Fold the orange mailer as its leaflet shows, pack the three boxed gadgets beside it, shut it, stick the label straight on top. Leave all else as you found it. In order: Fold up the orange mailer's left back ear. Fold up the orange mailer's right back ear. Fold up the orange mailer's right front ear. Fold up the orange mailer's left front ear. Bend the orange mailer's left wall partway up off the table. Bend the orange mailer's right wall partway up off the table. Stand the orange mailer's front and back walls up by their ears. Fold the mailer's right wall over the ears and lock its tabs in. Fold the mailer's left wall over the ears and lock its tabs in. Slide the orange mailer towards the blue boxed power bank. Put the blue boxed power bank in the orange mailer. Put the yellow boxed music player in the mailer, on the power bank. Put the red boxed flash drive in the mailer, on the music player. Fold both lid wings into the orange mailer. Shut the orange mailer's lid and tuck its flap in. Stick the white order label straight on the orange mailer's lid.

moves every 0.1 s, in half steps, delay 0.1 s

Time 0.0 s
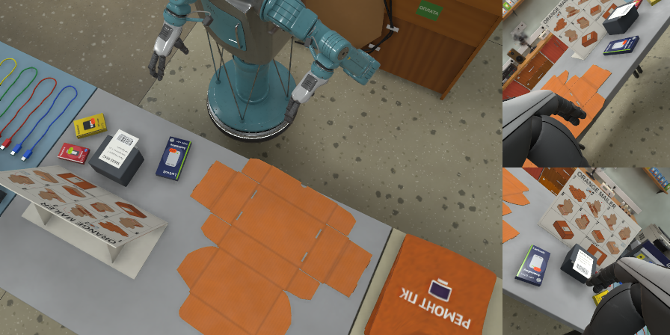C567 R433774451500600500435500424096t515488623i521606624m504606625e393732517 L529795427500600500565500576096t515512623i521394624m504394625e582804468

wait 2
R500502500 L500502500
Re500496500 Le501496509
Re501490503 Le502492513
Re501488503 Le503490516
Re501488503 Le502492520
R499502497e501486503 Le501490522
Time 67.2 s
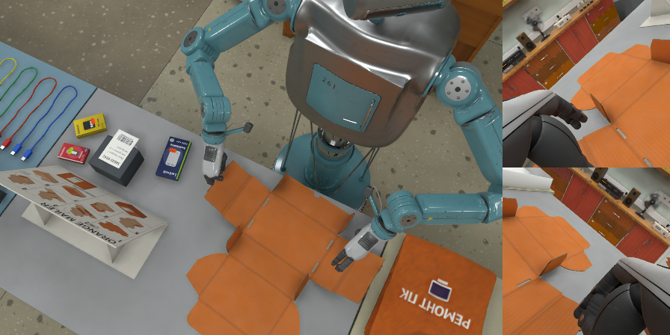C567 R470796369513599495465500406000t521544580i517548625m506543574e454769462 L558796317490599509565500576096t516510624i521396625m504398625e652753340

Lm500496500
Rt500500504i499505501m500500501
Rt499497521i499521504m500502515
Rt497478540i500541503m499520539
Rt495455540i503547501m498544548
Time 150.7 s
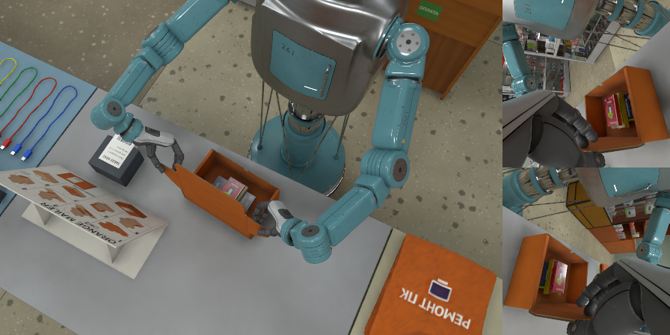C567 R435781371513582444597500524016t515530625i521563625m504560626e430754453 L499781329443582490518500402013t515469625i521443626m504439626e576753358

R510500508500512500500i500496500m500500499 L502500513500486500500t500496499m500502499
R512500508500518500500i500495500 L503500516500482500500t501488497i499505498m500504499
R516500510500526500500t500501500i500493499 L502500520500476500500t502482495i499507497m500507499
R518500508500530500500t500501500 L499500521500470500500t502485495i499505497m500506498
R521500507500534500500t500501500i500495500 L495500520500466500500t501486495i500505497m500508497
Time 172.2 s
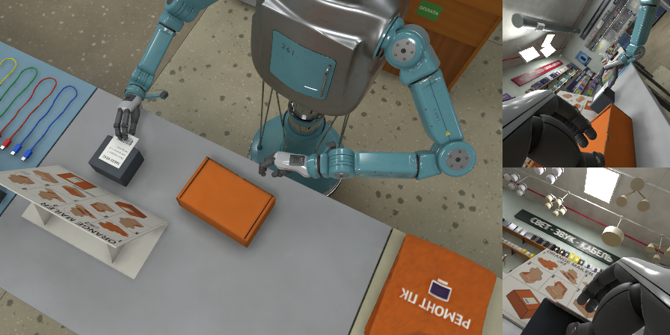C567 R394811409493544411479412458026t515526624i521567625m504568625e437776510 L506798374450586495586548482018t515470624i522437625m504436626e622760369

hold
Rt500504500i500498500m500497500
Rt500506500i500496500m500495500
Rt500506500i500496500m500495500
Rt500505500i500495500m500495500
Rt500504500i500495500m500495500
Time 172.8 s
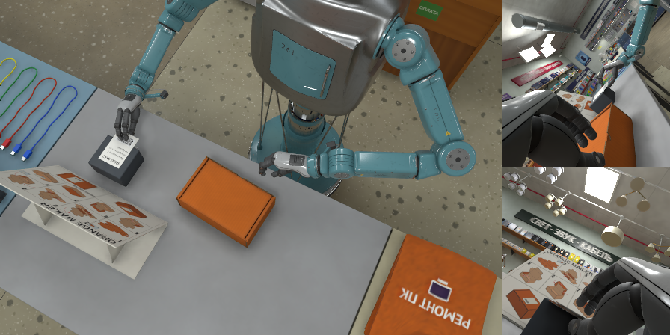C567 R394811409493544411479412458015t515532624i521563625m504562626e437776510 L506798374450586495586548482018t515470624i522437625m504436626e622760369

Rt500504500i500495500m500495500
Rt500504500i500495500m500494500
Rt500505500i500495500m500494500
Rt500505500i500495500m500494500
Rt500501500i500495500m500499499
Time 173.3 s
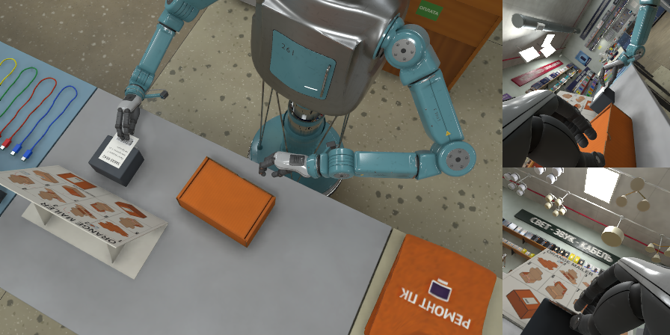C567 R394811409492544411479412458003t515538625i521555626m504556627e437776511 L506798374450586495586548482018t515470624i522437625m504436626e622760369

Rt500502500i500497500m500497499
Rt500506498i500497499m500496498
Rt501512496i499495497m500494497
Rt501514495i499494497m500493497
Ri499493497
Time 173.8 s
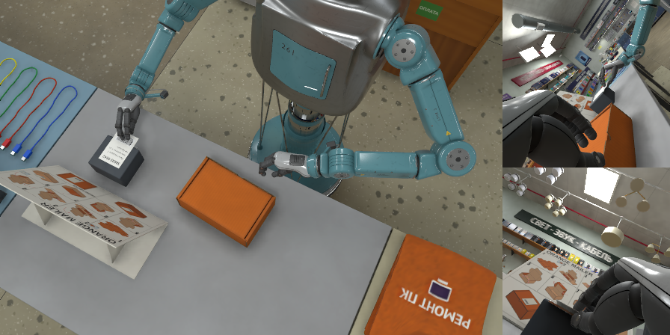C567 R394811409492544410479412458000t515541624i521553625m504556626e437776511 L506798374450586495586548482018t515470624i522437625m504436626e622760369

Rt501511496m501492497
Rt501510496
R500502500
R500500500
R499494502
R499486502
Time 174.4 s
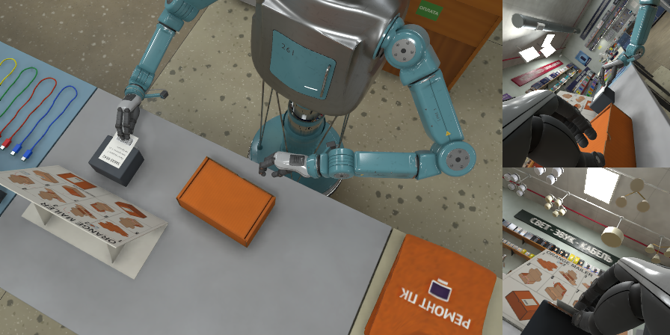C567 R394810409492544411479412458000t515541624i520552625m505554626e437776511 L506798374450586495586548482018t515470624i522437625m504436626e622760369

R501474503
R503458505
R502442507
R502430507
R505422510
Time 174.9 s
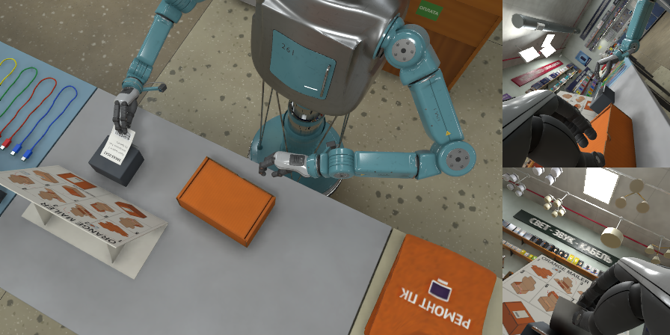C567 R395798410492545411479412458000t515542623i520553625m505553625e435770518 L506798374450586495586548482018t515470624i522437625m504436626e622760369

R506424513
R506452508
hold
R500498500
hold
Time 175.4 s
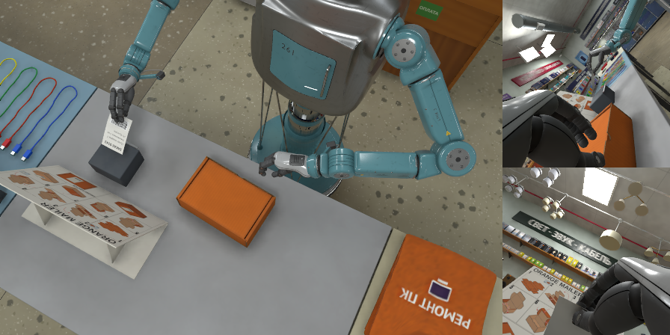C567 R396787412492545411479412458000t515542623i520553625m505553625e434765524 L506798374450586495586548482018t515470624i522437625m504436626e622760369

R500500500
Ri500492497m500496498e488486498
Re480474497
Re476470496
Re476470496
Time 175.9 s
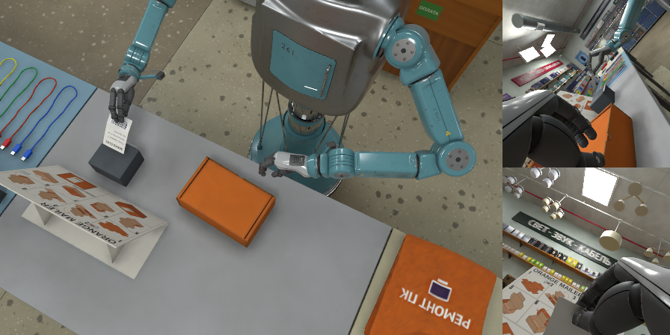C567 R396788412493544411479412458000t515542623i521552625m505553625e431761524 L506798374450586495586548482018t515470624i522437625m504436626e622760369

Re477468494
Rt500505499i499495498m499497499e477468492
Re480470491
Re480472489 Li500499500
R527498484t501506498i500495498m500498498 L493500489499502496500t500505500i500495500m500495500
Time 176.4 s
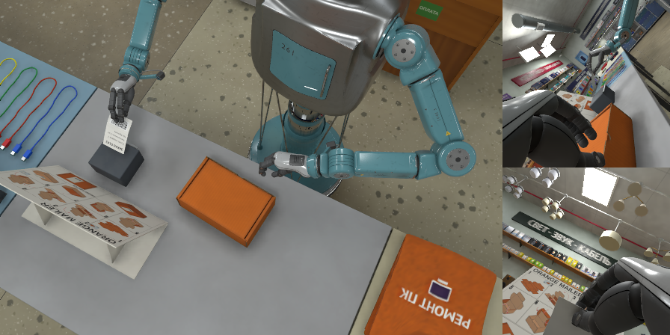C567 R396787412492544411479412458000t515541624i520552625m503553626e425753522 L506798373450587495586548482018t515470624i522437625m504436626e622760369

R571496459500502500500e508520494 L485498470498508487500
R602494442500504500500e522548493 L479496457498514482500
R610492436500504500500e535568489 L478496452498514482500
R610494436500504500500t501507498m501497499e551586481 L477496454498514482500
R608492437500504500500t501508497i499494497 L477494456496514482500
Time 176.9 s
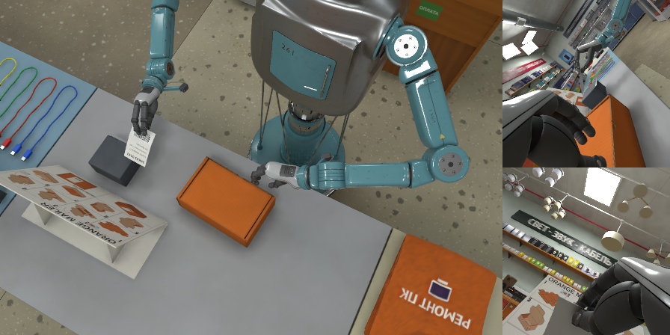C567 R420786397490544411477412459000t515541624i521553625m504553625e432767519 L501798363462593498589536471027t515474624i522432625m504432626e611754361

R607492439500504500500t501509497i499493497e569590460 L477496456496514482500
R608492437499504502500t500508497 L476496454498514482500
R608492437t500505498i500494498 L476496454498514482500
R606492437499504502500 L477496456496514482500
R603498438t500507497 L477496456496514482500
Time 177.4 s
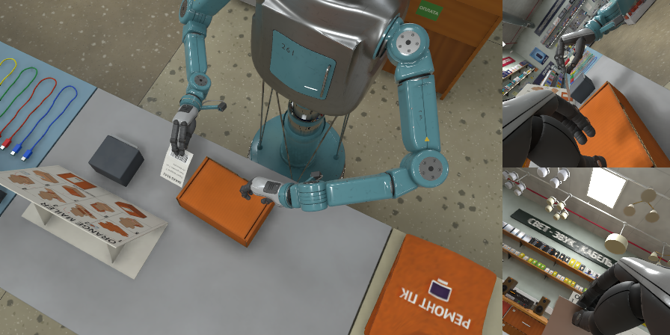C567 R448784380486544411475412460000t515541624i521552625m504553625e449787504 L495797352478598499589519458028t515475624i522432625m504431626e595751356

R602506437502502501500t500506498i500495498 L477496456496512480500
R595516439502502501500t500507498 L475498456496512482500
R588524441t500506498 L475498456496514482500
R563522458 L484498467498510487500
R529512482 L492498485498504493500
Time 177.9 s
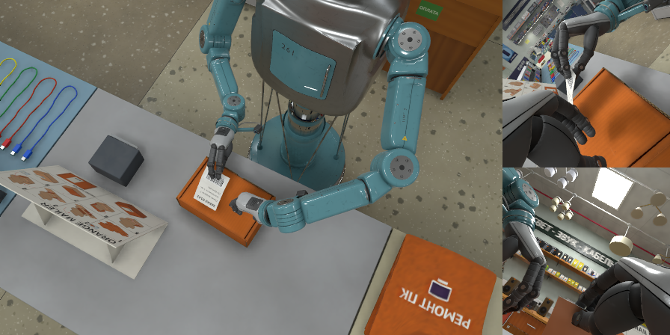C567 R472788365484544412475412460000t515541624i521552625m504553625e464795487 L490796341494600498585505448028t515475624i522432625m504431626e576746355

R505502497t500507498
hold
hold
hold
hold
L502500501
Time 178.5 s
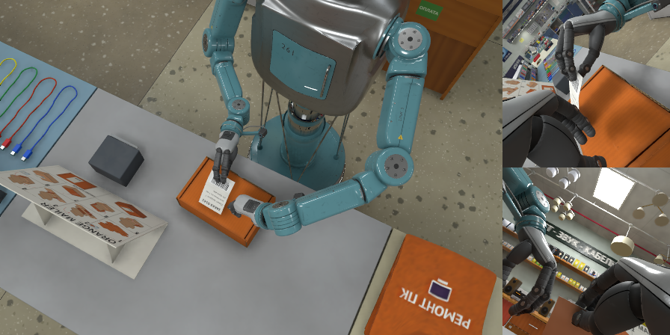C567 R472788365485544412475412460000t515541624i521552625m504553625e464795486 L490796340495600497585503447028t515475624i522432625m504431626e575746355

hold
hold
R500502500 L498500499
R499516504 L486500504
R500532506 L472500507
R502538511503500497500 L460504512e464494507
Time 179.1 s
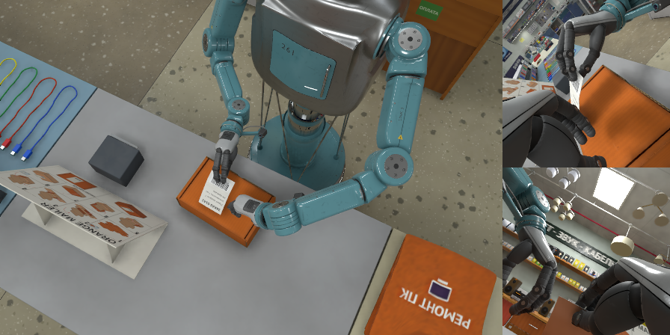C567 R472790365485544412475412460000t515541624i521553625m504553625e465795487 L488796341495600497585503447028t515475624i522432625m504431626e573746356

R508536515506500496500 L454508518e456496511
R509534516510500495500 L445512526e449500514
R508532513511500493500 L437516531
R507528511511500491500 L434518533
R504524508513500494500 L440522533
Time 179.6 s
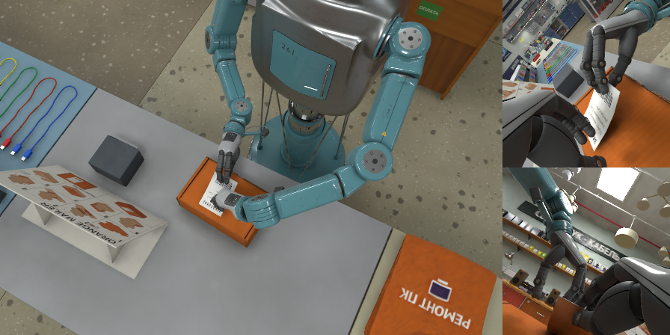C567 R474801369488552416470417453000t515541624i521553625m504553625e467796491 L472800348495600497585503447028t515475624i522432625m504431626e559746361

R503518505511498493500 L454528529
R503514503508498494500 L468532521499500502500
R502510501505500497500 L482530511
R500508500 L492526506
L497514501
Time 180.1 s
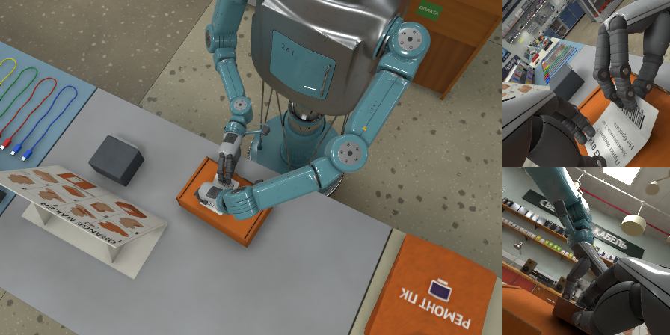C567 R475804370490558419467421448000t515541624i521553625m504553625e467796491 L465807352494600497585504447028t516475624i522432625m504431626e550748366

L500510500
L502500501
L504488508t500498500
L515482524
L525488538e551500473
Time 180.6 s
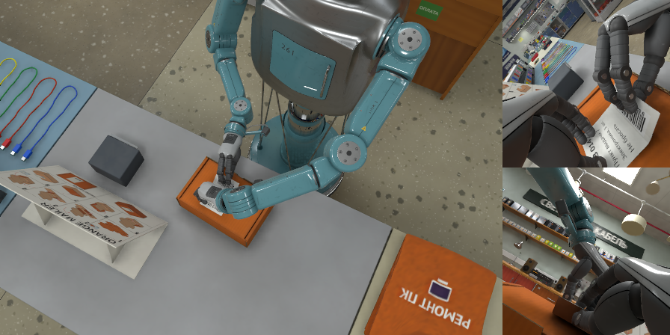C567 R475805370490558419467421448000t515541624i521552625m504553625e467796491 L465805355494600497585503447027t515474624i522432625m504431626e554749364

L523504533
Rt501506498 L513514519
L504520508t500501500
L501520503
L502518501
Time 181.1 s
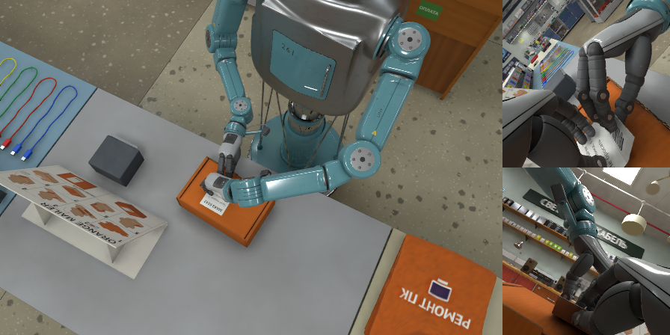C567 R475805370490558419467421448000t516541624i521552625m504553625e467796491 L469807360494600497585504448027t516474624i522432625m504431626e559750362

R502498501t501509497i499494497 L502516501t499500500
Rt501511496i499493497
hold
Rt501509497i500495498
R499494502503500497500t500503499i500498499m500499499 Lt498501500
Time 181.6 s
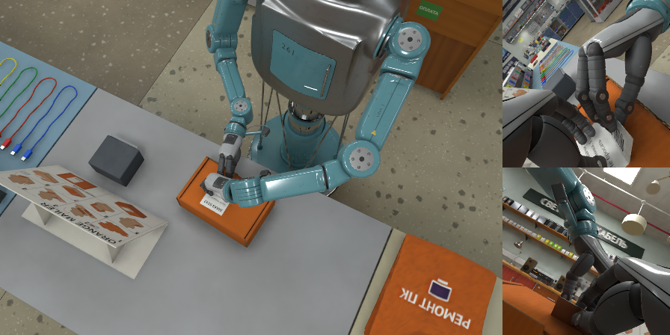C567 R475805370490558419467421448000t515540624i521552624m504552625e467796491 L469807360494600497585503447027t516474624i522432625m504431626e559750362

R499492504511500493500t500499500i500501500m500501500 L502514501502502501500
R501494504517504489500t500498500i500502500m500502500 Lt498501501
R501496504522508486500i500503500m500503500
R499496502524512485500t500499499i500503500m500503500
R500496500525516483500t500496499i500506500m500507500
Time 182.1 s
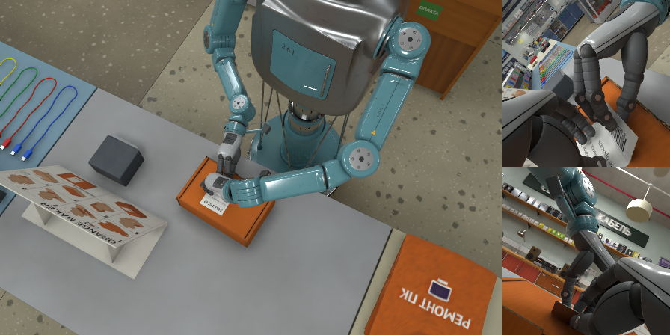C567 R475805370492569428458432440002t515537625i521554624m504554625e464795488 L469807360494600497585504447028t515475624i522432625m504431626e558750362

R500498500525518481500t499494500i500506501m500507501
R499498502524518481500t499494500i500506501e525504470
R499498504524520481500t500495500m500503500
R501500504522520480500
R501498504520516479500t500496500 Lt498501500
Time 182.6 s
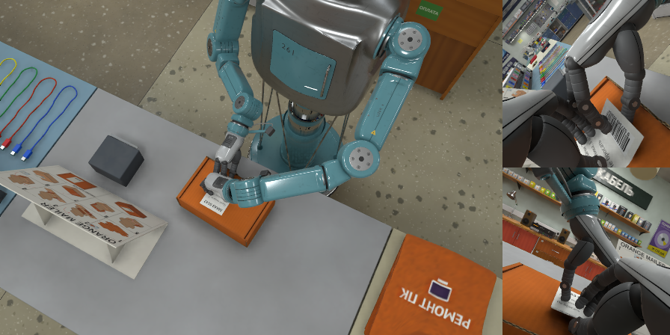C567 R475806371495584445438454436014t515532624i521561625m504561625e470796480 L469807360494600497585503447028t516474625i521432625m504431626e558750362

R501498504520514479500
R499498504519512481500t500499500 L503514499i499500500
R499502502516508484500t500502500m499501500 Lt498501500
hold
R498500499503502497500
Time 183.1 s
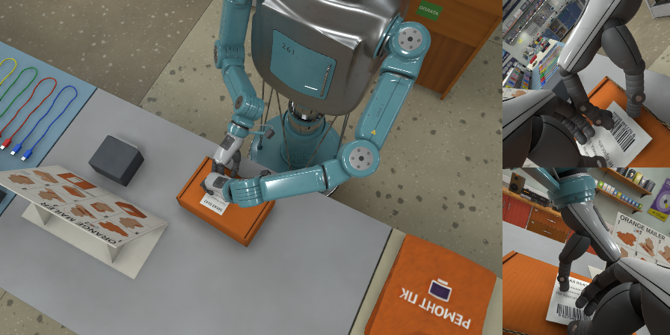C567 R475806373504591459425475438016t515531624i521561625m504562625e474795474 L469807360494600497585503447028t515474624i520432625m504431626e558750363

R499500497501500498500t500501500 Li501500500
Rm500499500
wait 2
Rm501500500
hold
R499502497
Rm500500501
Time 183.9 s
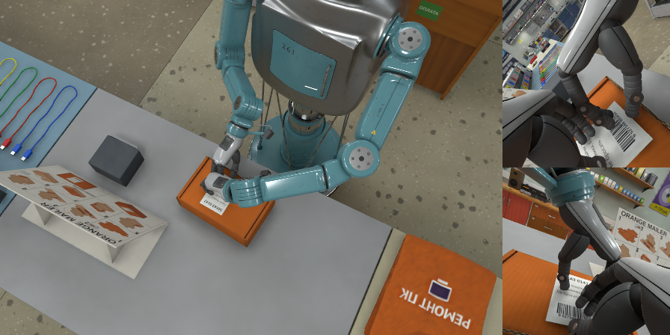C567 R475806373504591459425476438015t515531624i521561625m504562626e474795474 L469807360494600497585504447027t515474624i521432625m504431626e558750363

R499502497 Lt498502501
hold
Li499499501
R502494513497502503500t500494500i500506500m500507500 L501508498
R509480541493504508500t500489500i500512500m500514499 L501500498i499500500
R499466565489504515500t500489500i500512500m500512499 L504490501t498502500
R472456575485502520500t500492500 L506482506i501501500
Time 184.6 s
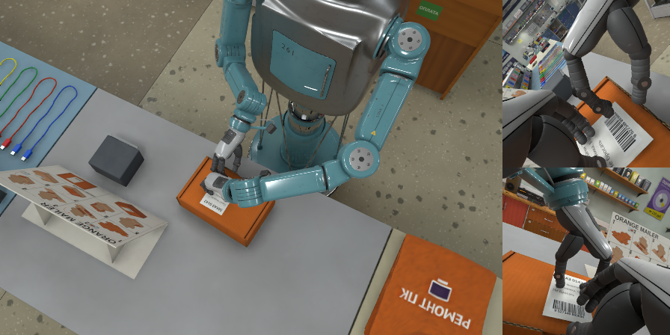C567 R474801382496588453426466442036t515522624i521573625m504574625e474797481 L469806360494600498585504447029t514476625i520432626m504431626e559750362

R447456569482502523500m500502500 L509482518t501500500i501500500
R428462551482504523500 L518488529t502499500
R416466537483504524500 L523500533
R412468529484504522500 L521512532
R411472525485504520500 L514520526
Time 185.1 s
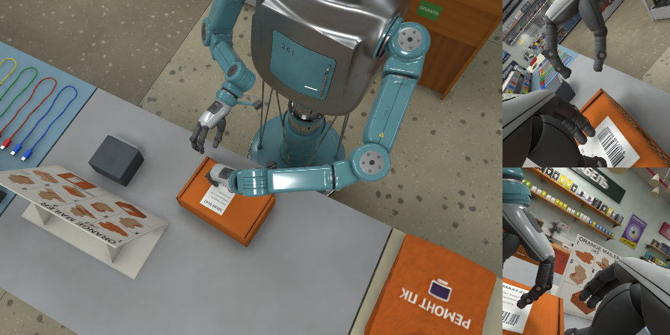C567 R456791393479578441434445450040t515519624i521574625m504574625e460793499 L473805367494600497585504447029t515476625i521432626m504431626e566750360

R409474524484504522500 L508522515
R430478519488502517500e469476542 L503520505
R468490508493502508500e489490520 L502514501
R491498501e499500504 L503502499
Re503502499 L503482499t500498500
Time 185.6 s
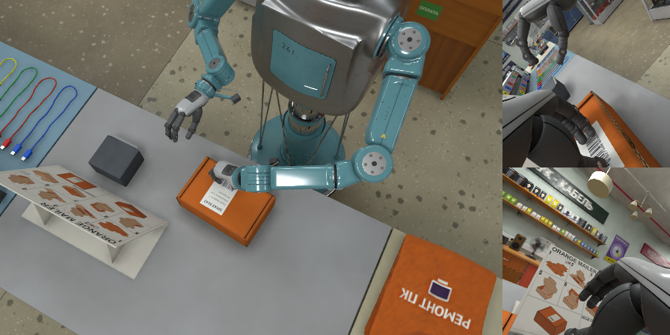C567 R442787397469570435440433457040t515519624i521574625m504574625e452788508 L475807369494600497585504447028t515475625i521432626m504431626e567752360

L517456489t501499500
L545432473e547462474
L570436456e568462473
L584456446
L589472444t500501500
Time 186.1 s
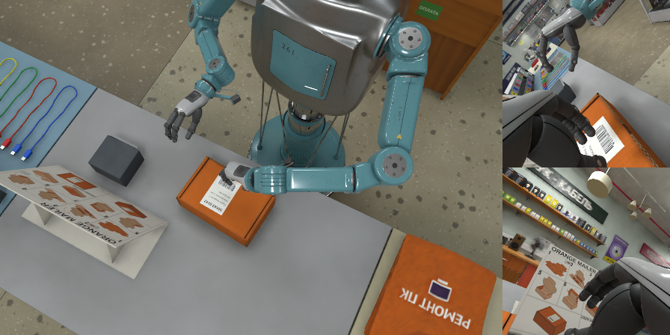C567 R441787397469570435440433457040t515519624i521574625m504574625e453788508 L490793359494600497585504447027t515474625i521432626m504431626e580744354

L591476444
L593476445
L591476442
L570482456e552482501
L533490477
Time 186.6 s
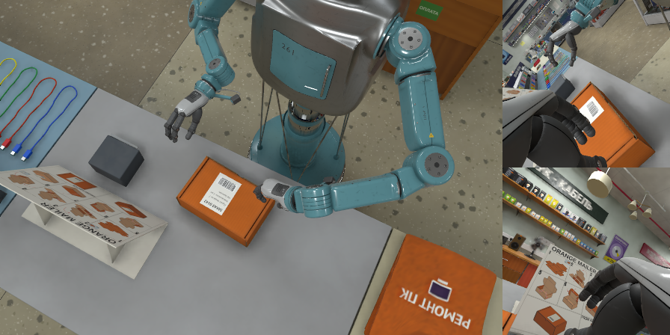C567 R442787397469570435440433457040t515519624i521574625m504574625e453788508 L511788346493600498585504447028t515475625i521432626m504431626e600741354

hold
hold
L499502502
hold
hold
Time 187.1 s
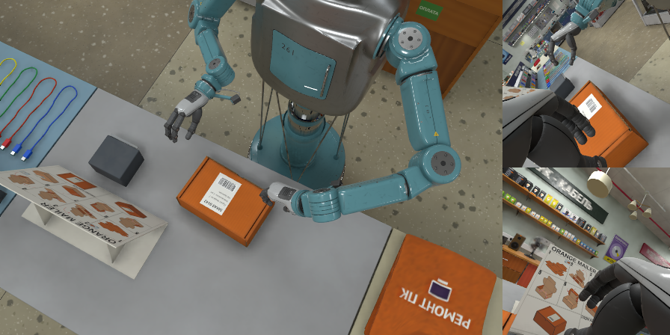C567 R441787397469570435440433457040t515519624i521574625m504574625e453788508 L512787346494600498585504447028t515475625i521432626m504431626e600740354

R502500501 L500500500
hold
hold
hold
hold
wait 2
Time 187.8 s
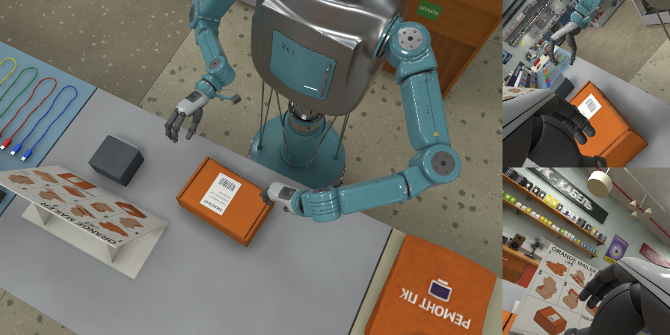C567 R442787397469570435440433457040t515519624i521574625m504574625e453788508 L512787346494600498585504447028t515475625i521432626m504431626e600740354

hold
hold
hold
hold
hold
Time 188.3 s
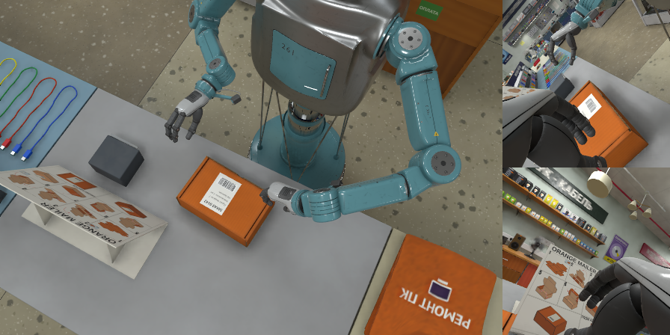C567 R442787397469570435440433457040t515519624i521574625m504574625e453788508 L512787346494600498585504447028t515475625i521432626m504431626e600740354

done
